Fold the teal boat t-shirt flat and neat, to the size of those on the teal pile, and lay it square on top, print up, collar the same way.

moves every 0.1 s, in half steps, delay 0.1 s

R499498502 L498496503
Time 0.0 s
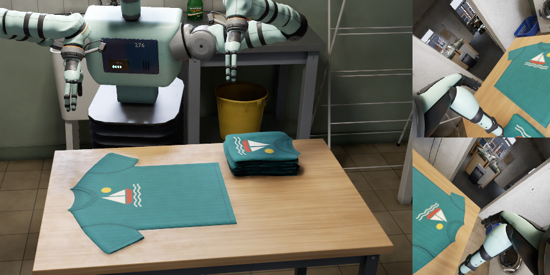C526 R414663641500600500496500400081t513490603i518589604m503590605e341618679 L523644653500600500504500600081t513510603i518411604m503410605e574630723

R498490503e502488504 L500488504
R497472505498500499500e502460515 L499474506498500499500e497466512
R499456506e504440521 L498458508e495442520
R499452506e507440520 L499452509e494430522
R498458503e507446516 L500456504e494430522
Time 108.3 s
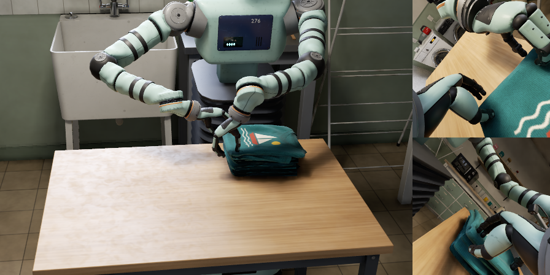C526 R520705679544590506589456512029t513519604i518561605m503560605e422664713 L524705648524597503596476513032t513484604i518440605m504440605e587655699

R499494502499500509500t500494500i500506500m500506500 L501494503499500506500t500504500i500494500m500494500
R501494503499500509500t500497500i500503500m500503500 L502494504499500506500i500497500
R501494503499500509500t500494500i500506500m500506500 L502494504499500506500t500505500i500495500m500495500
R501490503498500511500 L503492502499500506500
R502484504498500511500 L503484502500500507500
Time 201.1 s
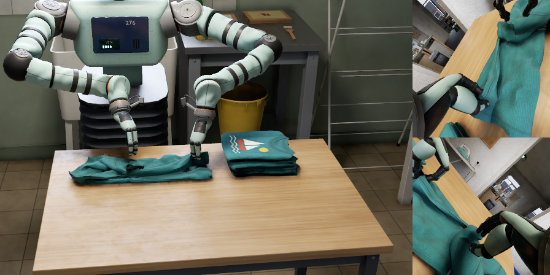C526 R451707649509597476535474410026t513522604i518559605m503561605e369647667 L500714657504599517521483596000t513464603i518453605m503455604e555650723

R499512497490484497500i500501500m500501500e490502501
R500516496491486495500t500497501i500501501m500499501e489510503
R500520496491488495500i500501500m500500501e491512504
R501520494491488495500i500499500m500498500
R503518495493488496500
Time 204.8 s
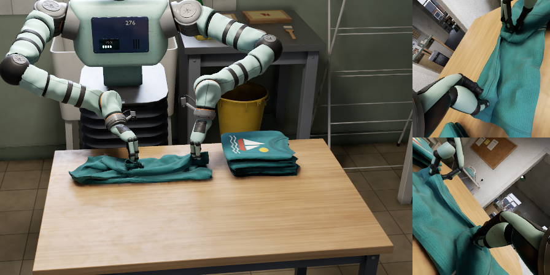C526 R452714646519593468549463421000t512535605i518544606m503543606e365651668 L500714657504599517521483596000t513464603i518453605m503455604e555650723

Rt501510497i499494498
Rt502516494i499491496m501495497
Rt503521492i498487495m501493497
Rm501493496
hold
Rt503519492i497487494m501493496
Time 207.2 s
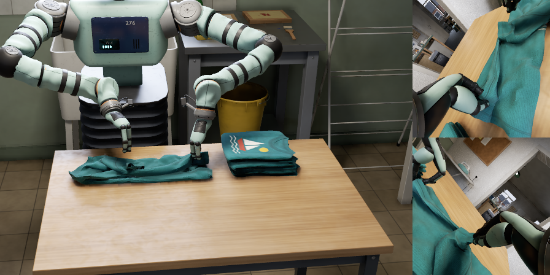C526 R448703645516593467542463417000t512536605i518544606m503541605e361645667 L500714657504599517521483596000t513464603i518453605m503455604e555650723

R479470497500508500500
R480472498500508500500t501503499i499497499
R488482500500506500500
R495492501i499498499
Rt500502499i500498499
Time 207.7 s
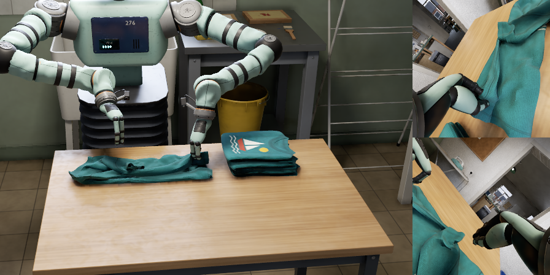C526 R443696644514593466536463414000t512536605i518543606m503541605e358642668 L500714657504599517521483596000t513464603i518453605m503455604e555650723

hold
R499498502t500503499
Ri500497499m500500499
Rt501504498
hold
Rm500499500
R500498504500502500500
R507502511500510500500t500501499i500499499m500501500e525510496
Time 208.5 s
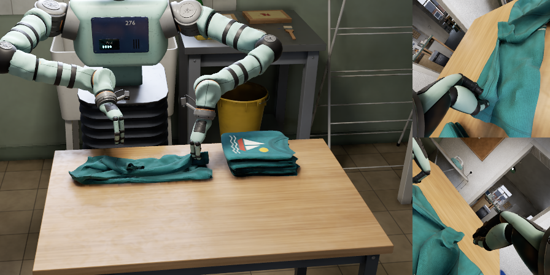C526 R443696644514593466536463414000t512537604i519543606m503541605e358642668 L500714657504599517521483596000t513464603i518453605m503455604e555650723

R517506519497520501500t500498500i500501500m500503500e546528497
R521508524496526500500t500491500i500508500m500509500e554542499
R521510524496526500500t500495501i500504501m500505501e554544504
R519512523496522500500t500492500i499508500m500508500e550544506
R517512522498520499500t500497500i499503500m500503500
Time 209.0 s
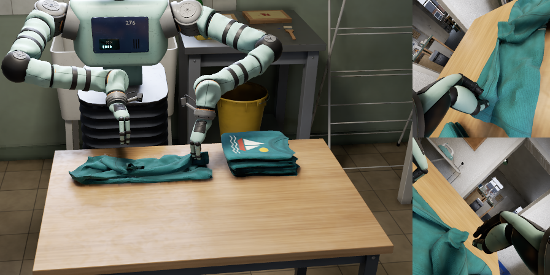C526 R447699648507592462520461410004t512531604i519547606m503547605e369650668 L500714657504599517521483596000t513464603i518453605m503455604e555650723

R515514518498520499500t500493500i499507499m500507500
R514512515496520500500t501498501i500502500m500502501e536556521
R512514514497518501500t501494501i500506500m500507501e531562526
R509516512498516499500t501498500i500502500m500503500e526556527
R506518510498516499500t500494500i500506500m500507500e521550527
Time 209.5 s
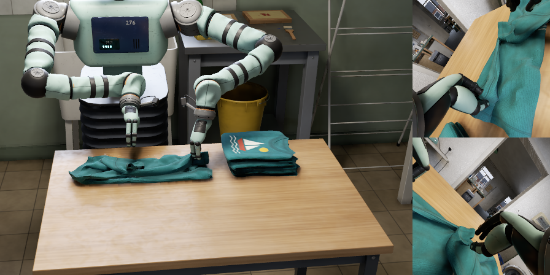C526 R452703653500591459503459409016t512525605i518553605m503553606e379664672 L500714657504599517521483596000t513464603i518453605m503455604e555650723

R505516508497514501500t500499500i500501500m500500499e521544527
R503516507497512501500t500494500i500506500m500505500e516538524
R501516505498510499500t500499500i500501500m500501500e513532522
R501518503498508499500t500495500i500505500m500505500e509526520
R499520502498508499500t500499500i500501500m500501500e508520518
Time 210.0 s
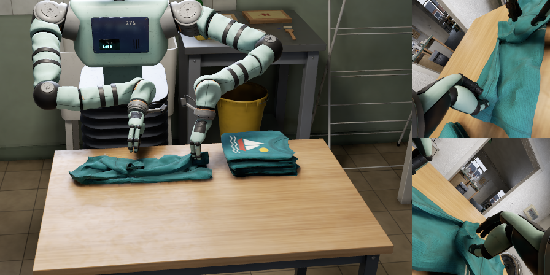C526 R453709654495591459491459410027t513519605i518559605m503559605e384677680 L500714657504599517521483596000t513464603i518453605m503455604e555650723

R497522501498508499500t500497500i500503500m500503500e505516515
R497522498500506500500i500501500m500501500e506514510
R498524496500504500500i500502500m500502500e503514511
R497522493500504500500t500501500i500499500m500499500e502514513
R497514498e500512512
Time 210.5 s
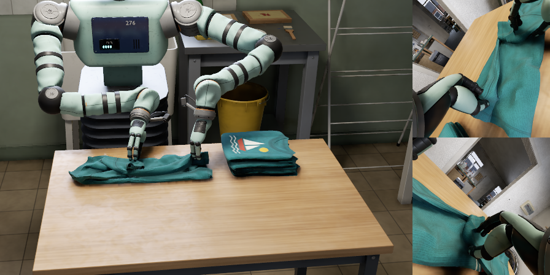C526 R453716653492591459485458411033t512517605i518562605m503562605e386683684 L500714657504599517521483596000t513464603i518453605m503455604e555650723

R497504501t500503500i500497500m500498500e499508506
R499500502t500504500e499504502
Rt501510498i499494499m500497499
Rt501516496i499490497m500494498
R497498501t501516495i499489497m500494498
